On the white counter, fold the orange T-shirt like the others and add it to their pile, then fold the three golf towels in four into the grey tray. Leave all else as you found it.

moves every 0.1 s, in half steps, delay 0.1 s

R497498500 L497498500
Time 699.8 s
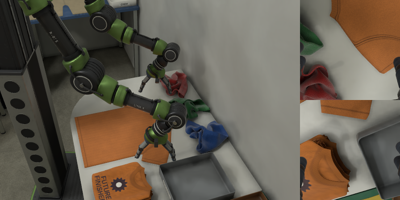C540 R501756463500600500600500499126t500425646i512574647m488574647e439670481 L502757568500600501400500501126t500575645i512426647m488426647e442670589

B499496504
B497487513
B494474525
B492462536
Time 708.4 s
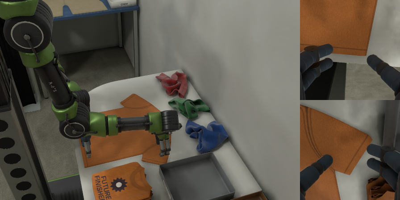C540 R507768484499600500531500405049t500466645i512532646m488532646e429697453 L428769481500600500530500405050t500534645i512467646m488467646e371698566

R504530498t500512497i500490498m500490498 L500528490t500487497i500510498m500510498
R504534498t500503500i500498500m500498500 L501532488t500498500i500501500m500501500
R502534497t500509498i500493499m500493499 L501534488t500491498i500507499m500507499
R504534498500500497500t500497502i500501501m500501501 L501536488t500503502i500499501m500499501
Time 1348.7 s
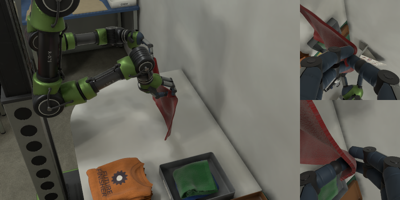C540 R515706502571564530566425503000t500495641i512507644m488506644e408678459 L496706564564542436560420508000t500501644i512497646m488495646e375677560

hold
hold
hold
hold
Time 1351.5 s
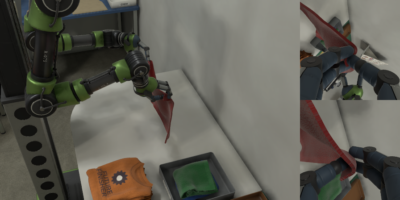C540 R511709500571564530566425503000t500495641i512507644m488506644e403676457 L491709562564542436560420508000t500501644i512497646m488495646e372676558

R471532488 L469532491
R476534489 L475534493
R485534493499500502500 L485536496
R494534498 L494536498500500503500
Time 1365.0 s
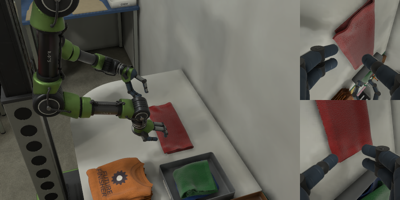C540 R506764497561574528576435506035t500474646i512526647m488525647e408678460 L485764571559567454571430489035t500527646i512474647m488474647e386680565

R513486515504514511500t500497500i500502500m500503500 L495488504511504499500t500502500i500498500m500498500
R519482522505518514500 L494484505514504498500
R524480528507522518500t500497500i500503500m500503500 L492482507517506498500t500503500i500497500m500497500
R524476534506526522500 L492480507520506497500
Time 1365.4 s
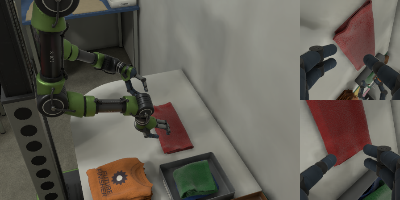C540 R508762499559577524580440498040t500471646i512528647m488528647e411679460 L484762571558569457570430483039t500529646i512473647m488472647e384680564

R528474539507528523500t500497500i500503500m500503500 L494478505522508497500t500503500i500497500m500497500
R528474542508530526500i500503500 L492478504524508498500t500503500i500497500m500497500
R529476545509532527500t500497500i500503500m500503500 L495478504525508497500t500503500i500497500m500497500
R527476546509534527500t500497500i500503500m500503500 L496480502525508497500t500503500i500497500m500497500
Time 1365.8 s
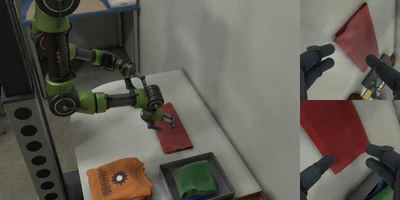C540 R513758505551584519586451482046t500468646i512531647m488531647e420680462 L483758573558573464568432471046t500532646i512469647m488469647e380679561

R525478547509534527500t500497500i500503500m500503500 L496480502525510497500t500503500i500497500m500497500
R523480548509532527500t500496500i500503500m500503500 L497482500525510497500t500503500i500496500m500496500
R522482547509532527500i500503500m500503500 L496484499526510495500t500503500
R521486549509532527500t500497500i500504500m500504500 L497488498526508495500t500503500i500496500m500496500
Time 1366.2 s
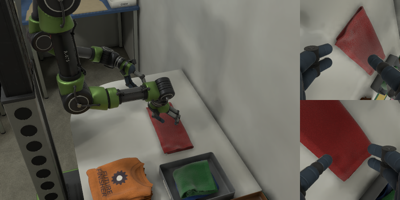C540 R517755513541590514587466463053t500464646i512534647m488534647e430681466 L483756573558577472564436458053t500536646i512466647m488465647e377678560

R518490549509534527500t500497500i500504500 L498490499526508495500t500503500
R514492551506534525500t500497500m500504500 L500494497527510498500t500503500i500497500m500497500
R511494551504532521500t500496500i500503500 L499496494528514499500t500504500i500496500m500497500
R510496553501532518500i500503500m500503500 L502498494532516502500m500497500
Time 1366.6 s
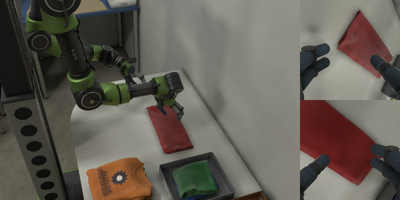C540 R520753521529595511582481446060t500461646i512538647m488538647e440680470 L483754573558579481560442445060t500539646i512462647m488462647e373677560

R507498553501530516500t500496500i500504500m500504500 L505498491533518503500t500503500i500496500m500496500
R507498556499530514500 L509498489533518503500t500502500
R506500558499530514500t500497500i500504500m500504500 L511498486533518503500t500503500i500497500m500496500
R505500559498532516500 L513498483533518503500
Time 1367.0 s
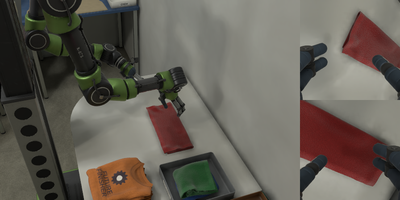C540 R521753529523597507574488434067t500457646i512541647m488541647e446679475 L484754572556582489555453431066t500542646i512459647m488459647e372677561

R504500561498532516500t500497500i500503500m500503500 L516500479534520506500t500504500i500497500m500497500
R502500562498532516500 L518500476534520506500
R498502564499530514500t500497500i500503500m500503500 L521500473534520506500t500503500i500496500m500497500
R498502564497530513500 L522502471533518503500
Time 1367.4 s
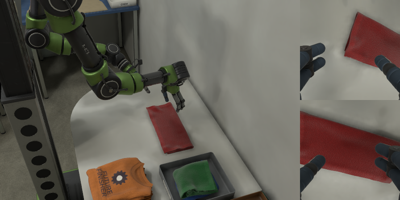C540 R522754540514599502560493420074t500454646i512545647m488545647e453677480 L487755569553585501547471417074t500546646i512456647m488455647e372677565

R497502566497530513500t500497500i500503500m500503500 L525502471533518503500t500503500i500497500m500497500
R496504568499530514500 L526502470533518503500
R493506565499530514500t500497500i500503500m500503500 L527502468530518503500t500503500i500497500m500497500
R492506562499528514500 L527502468529518502500
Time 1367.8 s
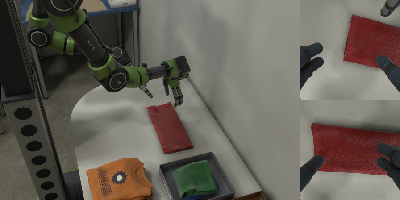C540 R522754551505600499545496411079t500451646i512547647m488548647e459673487 L491755564552585512538489408079t500549646i512453647m488453647e374678570

R493506555499526512500t500498500i500502500 L526502470526516502500t500502500m500498500
R492504550500522510500 L522504471523514503500
R492504540500518507500i500501500 L517504475520512503500
R492504530500514507500 L512502481514508501500
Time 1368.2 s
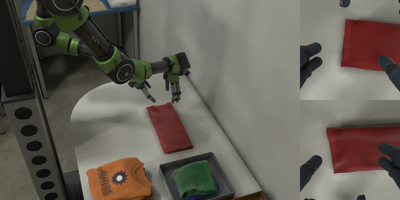C540 R521756560499600497533498406083t500449646i512549647m488549647e464670494 L495756560552583519531502405083t500551646i512451647m488451647e379679573

R495502519499510504500 L507500488510506500500
R495500509 L503500492
hold
R497500500
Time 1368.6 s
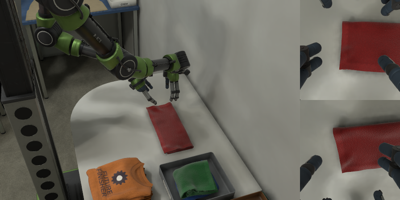C540 R521756564495600497527498404083t500449646i512550647m488549647e467668497 L497756558553582522527509404083t500551646i512451647m488451647e382679574

hold
Rm500501500
hold
B500496500
B500485500
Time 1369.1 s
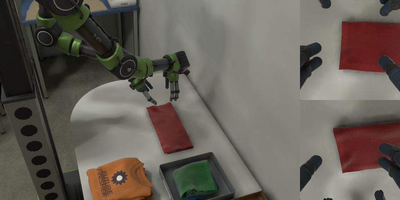C540 R520756564495600497527498404083t500449646i512550647m488550647e467667497 L497756558553582522526509404083t500551646i512451647m488451647e382680574

L500498497 B500469500
B500456500
B500449500
B500450500
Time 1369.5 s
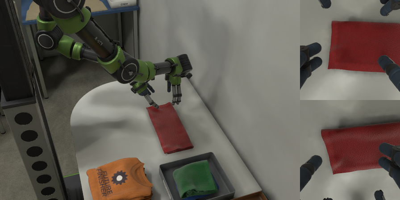C540 R523757555496600496527498404084t500449646i512550647m488550647e470668486 L500756548553582522527508404083t500551646i512451647m488451647e386680563

B500456500
B500468500
B500485500
hold
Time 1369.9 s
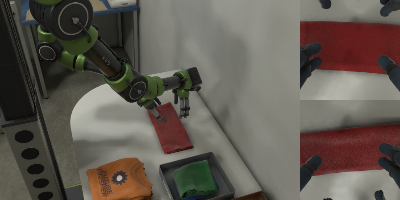C540 R530756534495600498527499404084t500449646i512550647m488550647e476667468 L506756528553582523526510404083t500551646i512451647m488451647e391680544

hold
hold
hold
hold
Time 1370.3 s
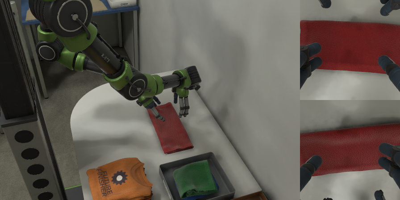C540 R529756536495600497527498404084t500449646i512550647m488550647e476667468 L506756529553582522527509404083t500551646i512451647m488451647e391680544

hold
hold
hold
hold
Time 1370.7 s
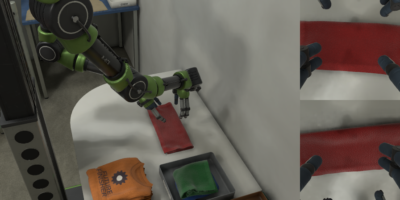C540 R530756534495600497527499404084t500449646i512550647m488550647e476667467 L507756527553582523526509404083t500551646i512451647m488451647e392680544

hold
hold
hold
hold
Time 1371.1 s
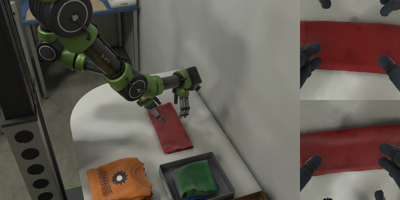C540 R530756535495600497527498404084t500449646i512550647m488550647e476667467 L506756528553582522527509404083t500551646i512451647m488451647e391680544

R500504497e502504501 L500504497e503506500
R498518499e502520501 L498520499e503520500
R497538500e503536502 L498538499e503538500
R497556500e505546504 L497556500e503550500
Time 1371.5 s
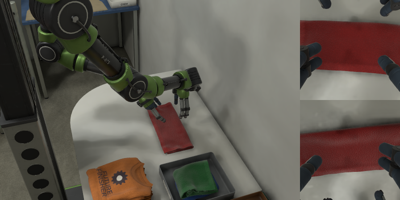C540 R530757534495600497527498404084t500449646i512550647m488550647e476668467 L506757528553582522527509404083t500551646i512451647m488451647e392680544

R498562499e506550505 L498562499e506556499
R498562499e505552504 L498560499e503556500
R500556497e503554502 L498556499e503556500
R498548499e498556499 L498548499e500556500
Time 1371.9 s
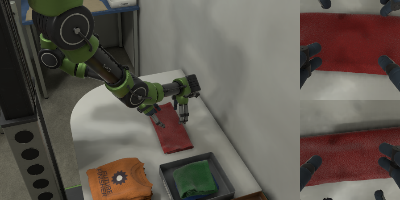C540 R530767534495600497527498404084t500449646i512550647m488550647e477676468 L506767528553582522527509404083t500551646i512451647m488451647e392689544

R498532499e495550496 L498534499e497546500
L498516499
hold
hold
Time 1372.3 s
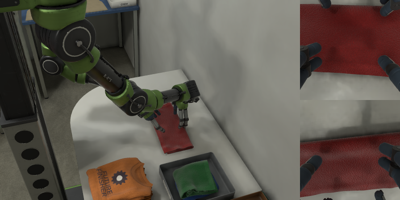C540 R530774534495600497527498404084t500449646i512550647m488550647e476685467 L506774528553582522527509404083t500551646i512451647m488451647e391697544

hold
R498502499 L498504499
R498506499 L500506500
R500512500 L500512500
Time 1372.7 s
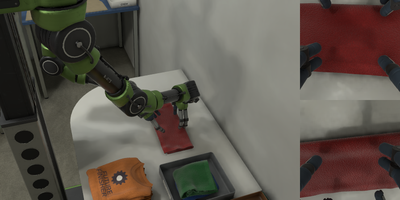C540 R530774534495600497527498404084t500449646i512550647m488550647e476685467 L506774528553582522526509404083t500551646i512451647m488451647e391697544

R500518500 L500518500
R500522500 L500522500
R500522500 L500526500
R500524500 L500526500
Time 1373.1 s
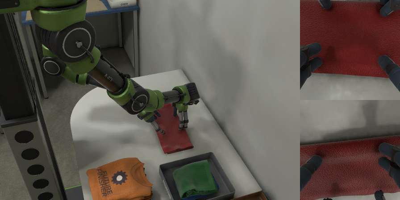C540 R530777535495600497527498404084t500449646i512550647m488550647e478684469 L507777528553582522526509404083t500551646i512451647m488451647e393697543

R500522500 L500524500
R500518500 L500518500
R498514499 L500514500
Lm500499499
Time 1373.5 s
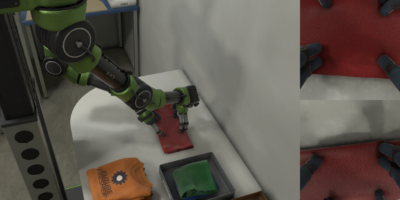C540 R530781535495600497527498404084t500449646i512550647m488550647e480681471 L507781528553582522527509404083t500551646i512451647m488451647e394697543

Rt500499499
Ri500501500m500500499
L498506499502500501500
hold
Ri500502500
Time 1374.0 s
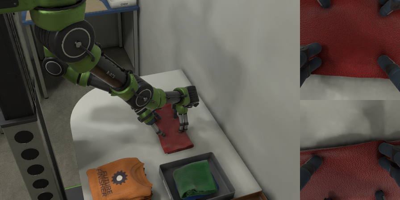C540 R530781535496600497527498404083t500449645i512549646m488550647e481680472 L507781528554582522526508404084t500551646i512451647m488450646e395698543

Rt500501500i500499500m500498500 Lt500497500i500501500m500504501
Rm500497501 Lt500489500i500507500m500509501
Rt500501501 Lt500482499i500512499m500514500
Ri500499501 Li500512499m500514499
Rt500502501m500498500 Lt500489499i500509499m500512499
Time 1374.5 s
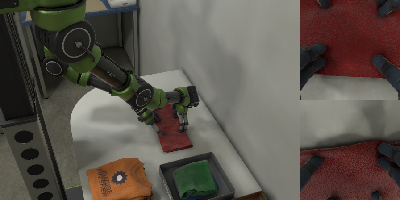C540 R530781535495600497527498404082t500450645i512549646m488549647e481680472 L507781528554582522527509404069t500542645i512457647m488456647e395698543

Rm500498500 Lt500494499i500507499m500510499
Lt500496500i500505500m500508500
Lt500498500
Rt500505500i500496500m500496500 Lt500500501i500501501m500503501
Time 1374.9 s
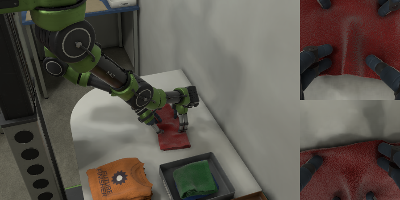C540 R530781535495600497527499404081t500450646i512549647m488548647e481680472 L507781528553581523526509404048t500531644i512467646m488466646e395698543

Rt500518498i500486499m500486499 Lt500507501i500495501m500497501
Rt500530495i500477498m500477498 Lt500513501i500489500m500490500
Rt500530494i500476497m500476497 Lt500514501i500488500m500488500
Rt500519496i500482497m500482497 Lt500513500m500488500
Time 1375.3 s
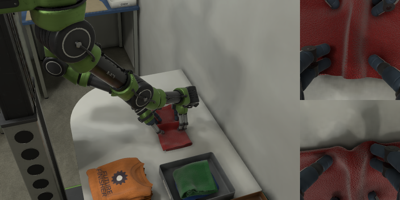C540 R530781535495600497527499404044t500472643i512533646m488532646e481680472 L507781528553581523527509404060t500538645i512461647m488462646e395698543

Rt500506500i500490499m500489499 Lt500511500m500491500
Rt500500503i500495501m500495501 Lt500509500m500493500
Rt500497503i500499502m500498501 Lt500507500
Rm500499501 Lm500497500
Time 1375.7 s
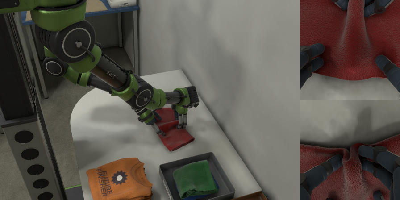C540 R530782535495600497527498404021t500482642i512520644m488521645e481680472 L507781528554581522527509404076t500547645i512455647m488453646e395698543

Rm500498501 Lm500499500
Rt500496502i500502501m500500501 Lt500497500i500502500m500504500
Rt500488502i500510502m500509501 Lt500496500m500505500
Rt500479502i500519502m500518501 Lt500499500i500501500m500501500
Rt500478501i500521501m500520500 Lt500486499i500511499m500511500
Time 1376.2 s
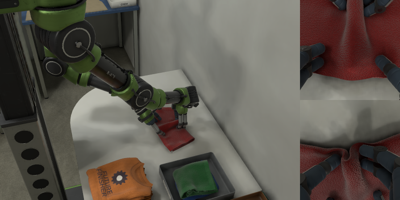C540 R530781535495600497527498404032t500475645i512524646m488525646e481680472 L507781528554581522527509404074t500546645i512456647m488454646e395698543

Rt500481500i500519500m500518500 Lt500474496i500520498m500520499
Rt500486500i500515500m500514500 Lt500471494i500522496m500523497
Rt500490500i500511500m500511500 Lt500481496i500517497m500519497
Rt500493500 Lt500493499i500509499m500512498
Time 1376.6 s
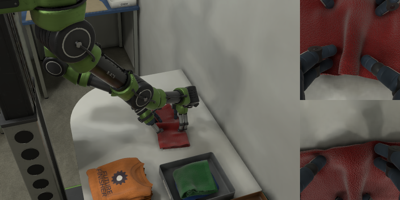C540 R530781535495600497527499404073t500454645i512545646m488544646e481680472 L507781528553581523527509404031t500521641i512476644m488470645e395698543

Rt500499500i500502500m500502500 Lt500500502i500504501m500507500
Rt500514500i500489500m500489500 Lt500503503i500499502m500503501
Rt500527496i500478498m500478498 Lt500511503i500491502m500496501
Rt500537491i500470496m500471496 Lt500519503i500482502m500488502
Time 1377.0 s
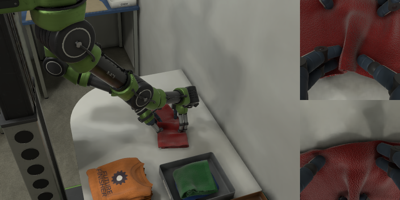C540 R530781535495600497527499404068t500458645i512544646m488543646e481680472 L507781528553581523526510404025t500520643i512480645m488475645e395698543

Rt500531491i500473495m500474495 Lt500520502i500481502m500485502
Rt500517496i500482497m500482497 Lt500517501i500487501m500485502
Rt500504502i500492500m500491500 Lt500513500m500488500
Rt500496505i500499502m500498502 Lt500510500m500491500
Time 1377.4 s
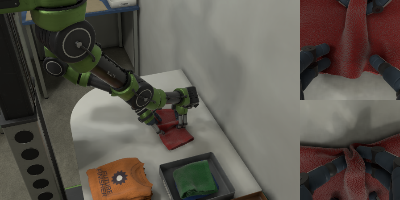C540 R530782535495600497527498404010t500490638i512516643m488517643e481680472 L507781528553581523527509404061t500539645i512462647m488462647e395698543

Rt500496504i500500502 Lm500493500
Rt500496503m500499501
Rt500497502i500501501m500500501 Lt500497500i500503499m500502500
Lt500487499i500509499m500511499
Rt500493502i500506502m500505501 Lt500475496i500518497m500520498
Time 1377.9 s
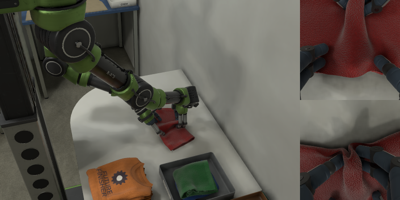C540 R530781535495600497527498404014t500485643i512517645m488517645e481680472 L507781528554581522527509404069t500544645i512461647m488456647e395698543

Rt500484502i500514502m500514501 Lt500465490i500525494m500529494
Rt500478502i500519501m500519501 Lt500475492i500520495m500523495
Rt500480501i500518501m500518501 Lt500489498i500512498m500515498
Rt500484500i500515500m500515500 Lt500502504i500503502m500505502
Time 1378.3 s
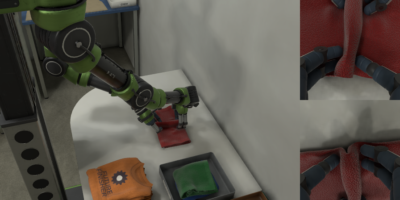C540 R530781535495600497527499404030t500476645i512523646m488524646e481680472 L507781528553582523527509404019t500515639i512481643m488477643e395698543

Rt500488500i500511500m500511500 Lt500505505i500500503m500501503
Ri500508500m500508500
Lt500503502i500500501m500500501
Rt500506500i500496500m500496500
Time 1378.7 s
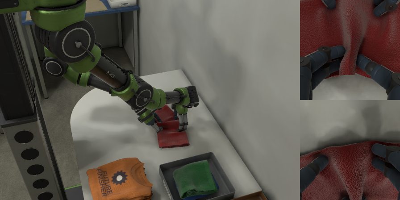C540 R530781535495600497527499404065t500458645i512540646m488540646e481680472 L507781528553581523527510404015t500516643i512485645m488483645e395698543

Rt500520497i500484498m500484498 Lt500506502i500496501m500496501
Rt500532492i500475496m500475496 Lt500513502i500487501m500488502
Rt500533489i500472494m500472494 Lt500517502i500482501m500483502
Rt500521493i500480496 Lt500515501i500485501m500483502
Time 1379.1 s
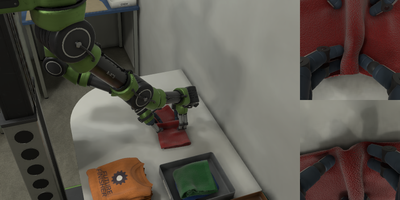C540 R530781535495600497527499404036t500476642i512528645m488528645e481680472 L507781528553582523527510404024t500522645i512480646m488481645e395698543

Rt500507500i500490499m500490499 Lt500512500i500491500m500485501
Rt500498504i500497502m500497502 Lt500509500m500488501
Rt500495504i500500502m500500502 Lt500507500m500490501
Rt500495503 Lt500505500
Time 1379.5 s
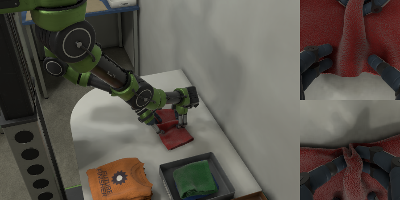C540 R530782535495600497527498404009t500489640i512515644m488516644e481680472 L507781528553581523527509404054t500536645i512466647m488465646e395698543

Rt500496503i500500501m500500501 Lt500502500i500501500m500497500
Rt500496502i500502501m500501501 Lt500489499i500508499m500509499
Rt500491503i500508502m500507502 Lt500476495i500517497m500520497
Rt500485502i500514501m500514501 Lt500467489i500525493m500528494
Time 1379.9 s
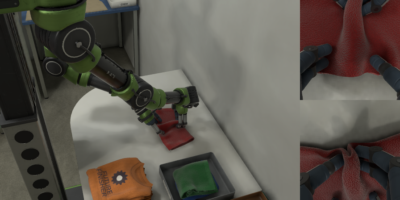C540 R530781535495600497527498404014t500485643i512515645m488516645e481680472 L507781528553581523527509404058t500538645i512466646m488461646e395698543

Rt500485501i500515501m500515501 Lt500473490i500522494m500525494
Rt500486501i500514501m500514501 Lt500488497i500513497m500515497
Rt500489501i500511501m500511501 Lt500499503i500504501m500506501
Rt500492501i500508501m500508501 Lt500503504i500501502m500501502
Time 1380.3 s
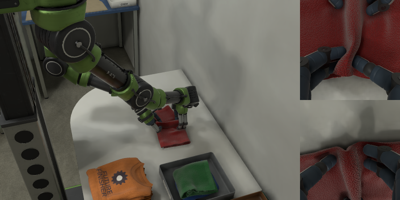C540 R530781535495600497527499404042t500470645i512529646m488529646e481680472 L507781528553581523527510404008t500510638i512486642m488484642e395698543

Ri500506501 Lt500504504i500501502m500500502
Rt500498500i500502500m500502500 Li500501501
Rt500511498i500491499m500491499 Lt500503501i500499500m500498501
Rt500524493i500481496m500481496 Lt500507502i500494501m500494502
